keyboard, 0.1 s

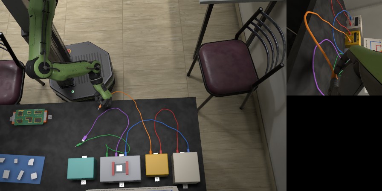R -255 1398 503, -36 74 -56, 87 5 -49, 0, tips 18 36 106, 19 58 108, 6 44 64, -10 42 57. Base. Camera 1471, -2 93 37, 100 2 0

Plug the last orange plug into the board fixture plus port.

> d16 w3 i1 q4 thumb 0 2 -1 index 0 -2 -1
